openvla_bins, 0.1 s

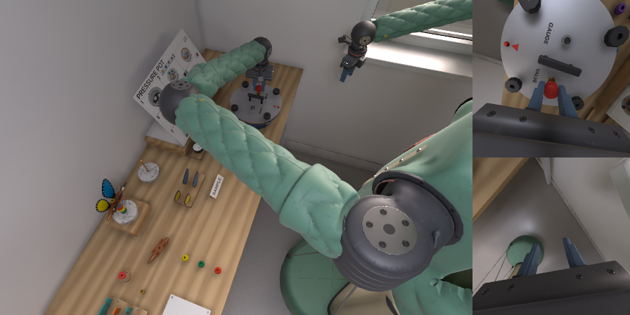R 484 -359 1225, 4 51 86, 71 -62 34, 45. L 102 -314 1255, 4 50 86, -97 -18 15, 26. Base. Camera 1073, -4 -50 -86

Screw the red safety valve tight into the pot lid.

128 128 128 128 128 128 105 128 128 128 128 128 128 93 128 128 128
